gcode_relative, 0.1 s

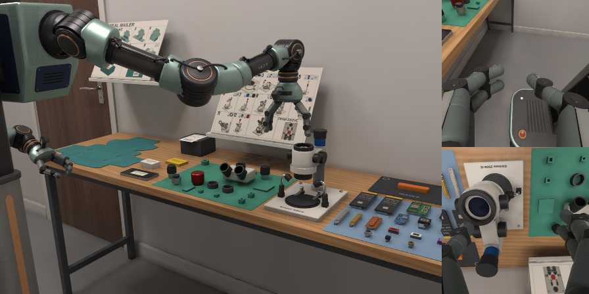R 463 -654 234, 1 1 -100, 10 99 1, 115, tips 0 -66 145, 12 66 147, -12 66 146. L 218 92 66, 0 -88 -47, -100 0 0, 30, tips 0 24 145, 12 -23 146, -12 -23 146. Base. Camera -714 -1093 532, 84 48 -27, 49 -87 -3

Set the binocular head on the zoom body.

T1 G91 G1 X8.6 Y20.8 Z-3.1 A0.0 B0.0 C0.0 S118.1
T2 G91 G1 X0.0 Y0.0 Z0.0 A0.0 B0.0 C0.0 S30.3
